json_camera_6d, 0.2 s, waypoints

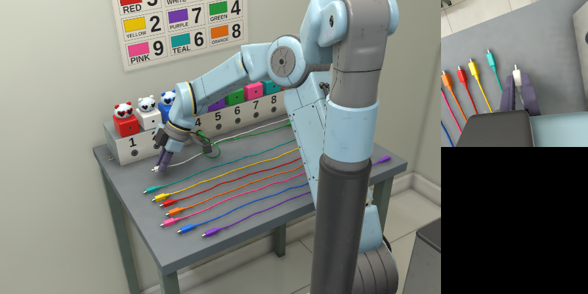R -150 49 1134, -41 87 29, -41 -46 79, 11. Base. Camera 666, -5 -85 -52
{"arm": {"position": [-0.150, 0.049, 1.134], "rotation": [-0.813, -0.206, -0.545, -0.412, -0.457, 0.788], "gripper": 0.011}, "base": [0.000, 0.000, 0.000]}

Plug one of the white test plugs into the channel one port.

{"arm": {"position": [-0.155, 0.047, 1.132], "rotation": [-0.876, -0.306, -0.372, -0.179, -0.510, 0.841], "gripper": 0.000}, "base": [0.000, 0.000, 0.000]}
